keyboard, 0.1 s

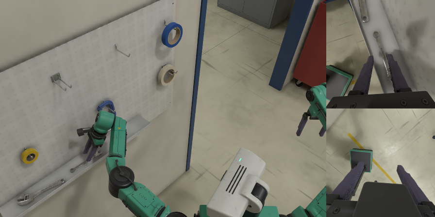R 589 972 814, 0 100 0, 100 0 -2, 80. L -342 1171 848, -44 89 -14, -47 -9 88, 33. Camera 2291, 0 71 70, 100 0 0

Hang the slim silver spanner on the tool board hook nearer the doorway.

L> a3 f11 w4 i1 e1 z4
